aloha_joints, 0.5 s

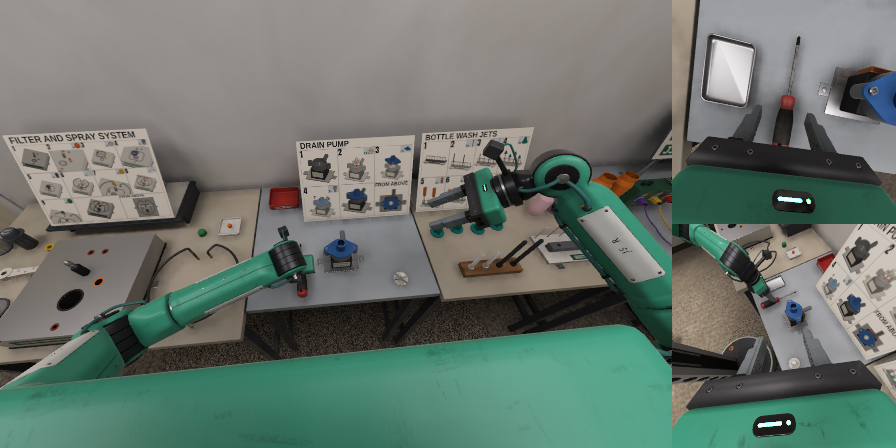R joints 9 59 -1 129 -83 76 -34, 448 -259 1208, 21 71 -68, 96 -27 1, 55. L joints 33 28 -69 111 -158 89 71, 483 79 924, 33 1 -94, 4 -100 1, 64. Torso joints 838. Base. Head -5 53. Camera 128 -8 1621, 60 -6 -80, -9 -100 0
[0.573, 0.489, -1.198, 1.932, -2.755, 1.560, 1.247, 0.58, 0.156, 1.029, -0.016, 2.249, -1.452, 1.326, -0.600, 0.50, 0.838, 0.000, 0.000, 0.000, -0.094, 0.920]

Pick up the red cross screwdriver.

[0.562, 0.456, -1.212, 1.801, -2.779, 1.459, 1.220, 0.44, 0.156, 1.029, -0.016, 2.250, -1.452, 1.326, -0.600, 0.50, 0.838, 0.000, 0.000, 0.000, -0.097, 0.918]
